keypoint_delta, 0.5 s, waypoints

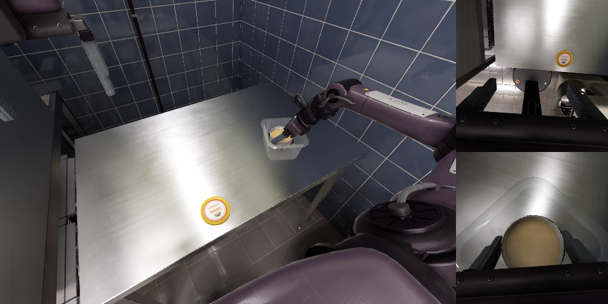R 212 524 586, -44 84 32, 60 0 80, 90. L -229 141 234, 0 100 0, 87 0 49, 110. Camera 602, 0 73 68, 100 0 0

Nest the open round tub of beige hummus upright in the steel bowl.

R500500500491501488509501512 L500500500
